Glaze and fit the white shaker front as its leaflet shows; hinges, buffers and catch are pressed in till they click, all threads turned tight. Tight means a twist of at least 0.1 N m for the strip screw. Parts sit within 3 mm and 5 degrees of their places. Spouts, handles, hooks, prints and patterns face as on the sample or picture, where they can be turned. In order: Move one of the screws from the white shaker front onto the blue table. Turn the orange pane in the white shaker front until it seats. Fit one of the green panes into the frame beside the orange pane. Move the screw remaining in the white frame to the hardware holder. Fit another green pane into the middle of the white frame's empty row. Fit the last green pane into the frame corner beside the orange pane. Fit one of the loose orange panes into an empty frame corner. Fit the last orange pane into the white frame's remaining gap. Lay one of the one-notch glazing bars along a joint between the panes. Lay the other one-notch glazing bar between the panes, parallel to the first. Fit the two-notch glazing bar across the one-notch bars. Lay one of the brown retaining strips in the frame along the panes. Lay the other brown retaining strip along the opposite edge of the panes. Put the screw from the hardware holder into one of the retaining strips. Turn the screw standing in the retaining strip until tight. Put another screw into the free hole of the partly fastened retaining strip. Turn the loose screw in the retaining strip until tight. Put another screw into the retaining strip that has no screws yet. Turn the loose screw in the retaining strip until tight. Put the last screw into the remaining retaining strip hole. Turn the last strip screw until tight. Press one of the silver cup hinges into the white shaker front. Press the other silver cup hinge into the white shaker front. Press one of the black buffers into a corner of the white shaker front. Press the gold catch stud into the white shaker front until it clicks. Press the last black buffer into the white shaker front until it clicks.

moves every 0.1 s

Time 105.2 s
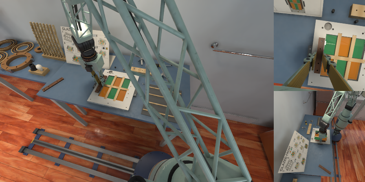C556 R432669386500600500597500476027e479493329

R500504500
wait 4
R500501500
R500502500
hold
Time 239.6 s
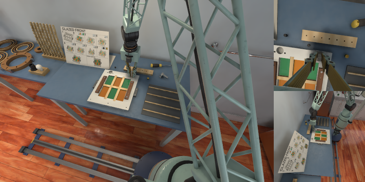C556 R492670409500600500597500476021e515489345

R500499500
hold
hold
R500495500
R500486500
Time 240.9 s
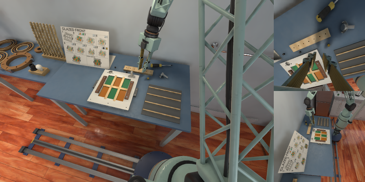C556 R514652408478596482566501425032e540483345

R541501499490531513500
R542501500492531514500
R541500499493531515500
R541500499495531516500
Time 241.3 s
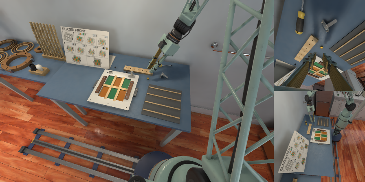C556 R532653408450586488524500403032e564485348

R540500500498531516500
R539499500500530515500
R538500500501529515500
R536500500502527514500
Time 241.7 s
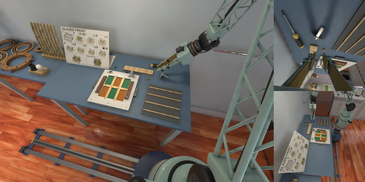C556 R549652408432572515479500402032e588486345

R534500500504526513500
R532500500505525512500
R528510501504521509500
R520526501503515506500
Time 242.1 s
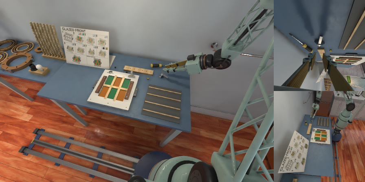C556 R562655408431559543447500415032e605490343

R510533501502508503500
R504528501501503501500
R500517500
R500508500
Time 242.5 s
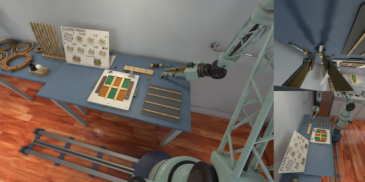C556 R564666408432557547443500418032e612501350

hold
hold
hold
R499508500
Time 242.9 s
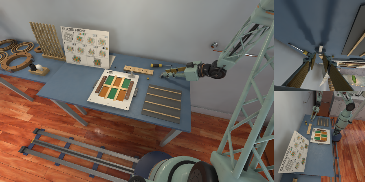C556 R564666408432557547443500418032e612501350

R499515500500501500500
R499518500
R499514499500501500500
R500511500
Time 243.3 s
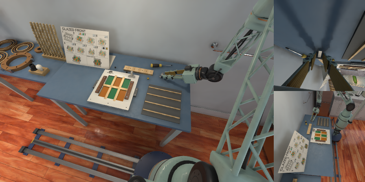C556 R563672408433557547443500418032e613507354

R500508500
R500504500
hold
hold
hold
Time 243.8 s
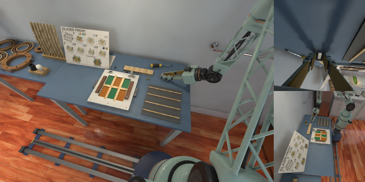C556 R563675408433557547442500418032e614509355

hold
R500500500500500500477
hold
hold
hold
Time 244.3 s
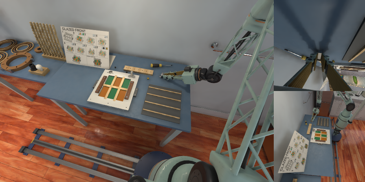C556 R563674408433557547442500418016e614509355

hold
hold
R500498500
R500489500
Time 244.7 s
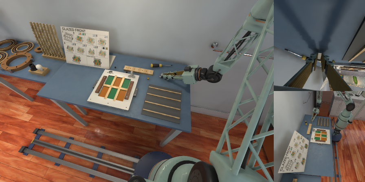C556 R563674408433557547442500418015e614509355

R499479500499500499500
R497472499496499494500
R493470498493497490500
R490474497490496486500
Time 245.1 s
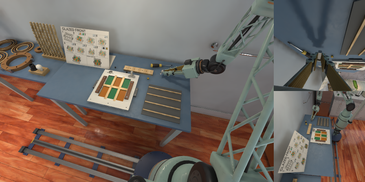C556 R561662407438566542444500417015e605494347

R488487497488495481500
R486498497486495478500
R488500498488496479500
R490499499490496482500
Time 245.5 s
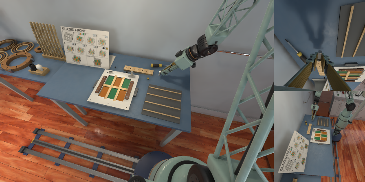C556 R557660406455586526450499414015e584479340

R492499500492497485500
R493501499493498487500
R494500499494498488500
R494500499495498489500
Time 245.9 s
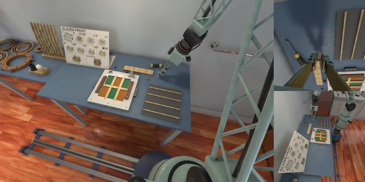C556 R553660406472595515453500412015e570476338

R494501499495498490500
R494501499495497490500
R493501498494497489500
R493501498494498489500
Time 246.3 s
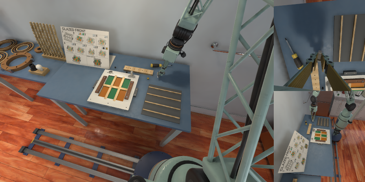C556 R550660405488599505457500410015e560476339

R493500498494498487500
R492500498494497486500
R490500498493496483500
R490501498492496481500
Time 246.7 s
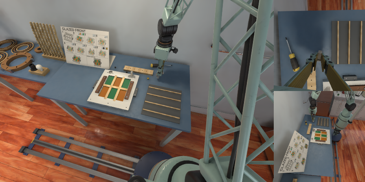C556 R547660404509600496461500408015e548478341

R488501497491496476500
R486501496490495473500
R484500496489494469500
R483500496489493467500
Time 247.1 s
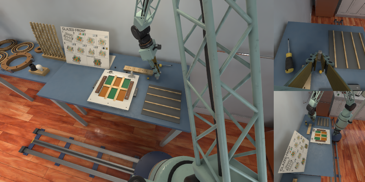C556 R541660403546587484468500405015e525489348

R483505497490493468500
R485513497492494471500
R490520497495496479500
R495523497497498490500
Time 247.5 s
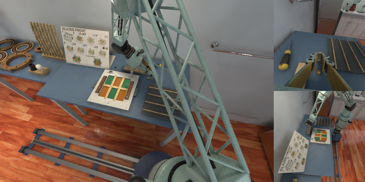C556 R536666402575563481474501403015e501512358

R500520497
R501514498
R500507499
hold
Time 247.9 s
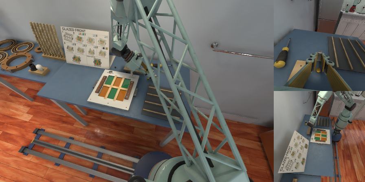C556 R535671402575563481475500403015e498518361

hold
R500501499500500500521
hold
hold
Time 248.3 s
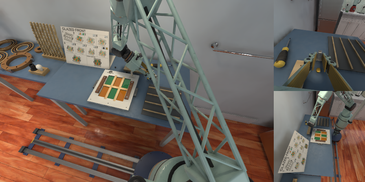C556 R535671402575563481475501403032e498518361

hold
R500500500500500502500
R501498500502499508500
R502496499504498514500
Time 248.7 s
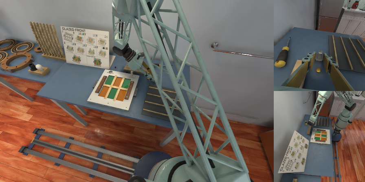C556 R536671402572567482476500403036e500514359

R503495498504495520500
R503497498504491525500
R505497498503483526500
R504498498501475526500
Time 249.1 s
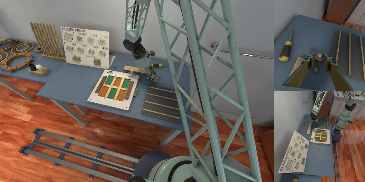C556 R537670401550587495491500400036e515494350

R503500498499471522500
R503500498498471518500
R502501499497472514500
R503501500497475510500
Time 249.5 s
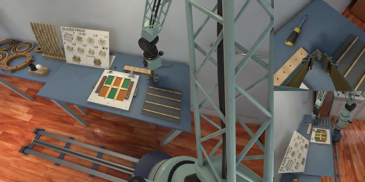C556 R538670400522597510539500408036e530482343

R502502500496478508500
R502502500496480506500
R502501500496481505500
R501501500497482505500
